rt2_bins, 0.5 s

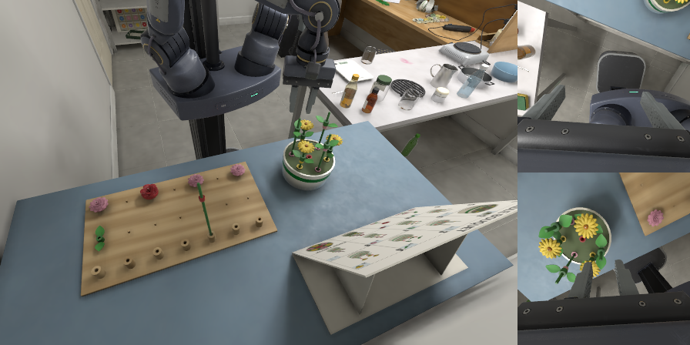R 499 -32 251, 0 0 -100, -63 -78 0, 32. L 296 193 351, 0 0 -100, 0 -100 0, 110. Camera 863 -456 632, -49 41 -76, 59 81 6

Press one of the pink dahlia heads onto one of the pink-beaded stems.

0 108 87 101 128 128 200 105 128 128 128 128 128 128 0
